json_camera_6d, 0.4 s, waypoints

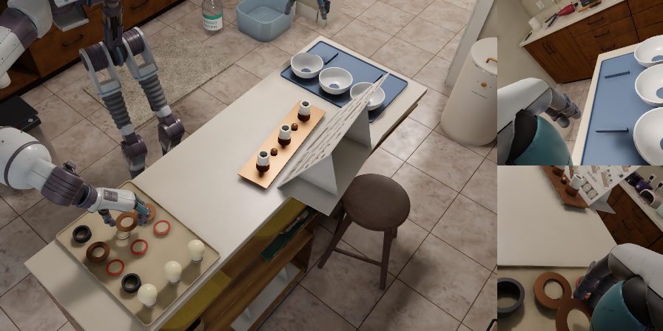R -363 161 1420, 0 63 78, 99 -13 10, 60, tips 21 18 153, 34 98 155, 9 99 154. L 223 -596 1865, 0 63 77, -99 -10 9, 119, tips 22 14 152, 34 -130 153, 9 -130 155. Camera 1267, 0 -63 -78
{"right": {"position": [-0.363, 0.161, 1.420], "rotation": [-0.165, -0.769, 0.617, 0.986, -0.128, 0.104], "gripper": 0.060, "thumb": [0.021, 0.018, 0.153], "index": [0.034, 0.098, 0.155], "middle": [0.009, 0.099, 0.154]}, "left": {"position": [0.223, -0.596, 1.865], "rotation": [-0.135, 0.766, -0.629, -0.991, -0.104, 0.087], "gripper": 0.119, "thumb": [0.022, 0.014, 0.152], "index": [0.034, -0.130, 0.153], "middle": [0.009, -0.130, 0.155]}}

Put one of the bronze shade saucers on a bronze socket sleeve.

{"right": {"position": [-0.251, 0.072, 1.460], "rotation": [-0.165, -0.770, 0.616, 0.986, -0.127, 0.106], "gripper": 0.045, "thumb": [0.022, 0.034, 0.151], "index": [0.033, 0.090, 0.154], "middle": [0.009, 0.090, 0.153]}, "left": {"position": [0.224, -0.596, 1.866], "rotation": [-0.135, 0.765, -0.629, -0.991, -0.104, 0.087], "gripper": 0.119, "thumb": [0.022, 0.014, 0.152], "index": [0.033, -0.130, 0.153], "middle": [0.009, -0.130, 0.155]}}
